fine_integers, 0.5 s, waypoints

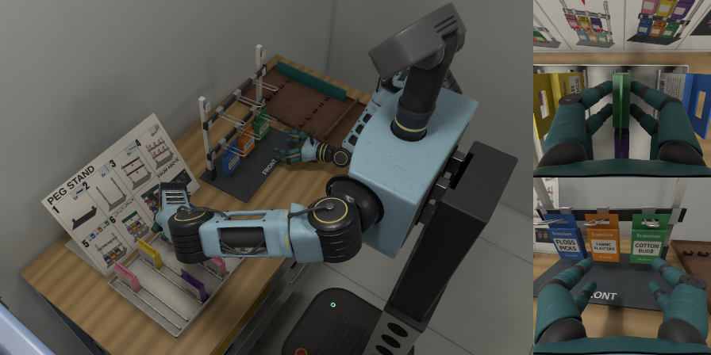R 495 -253 864, 97 17 -19, 18 -98 -1, 77, tips 18 -46 131, 19 47 131, -19 47 131, -19 -46 131. L 581 225 861, 26 -1 -96, -2 -100 0, 17, tips 19 16 130, 19 -17 131, -19 -18 131, -19 16 131. Base. Camera -84 669 2015, 36 -52 -77, -82 -58 0
49487,-25348,86374,-23334,-2002,-19149,7675,1823,-4634,13067,1857,4661,13099,-1857,4660,13095,-1857,-4596,13107,58071,22500,86106,31095,-252,4195,1717,1856,1611,13044,1857,-1726,13073,-1857,-1761,13116,-1857,1572,13110,0,0,0

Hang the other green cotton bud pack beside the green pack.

42899,-11464,88986,-21151,-5888,-17129,7668,1825,-4689,13063,1857,4636,13099,-1857,4635,13096,-1857,-4611,13106,57783,21750,97060,31095,-660,4050,234,1857,1069,12853,1857,-758,12747,-1857,-753,12779,-1857,556,12709,5,-4,-1
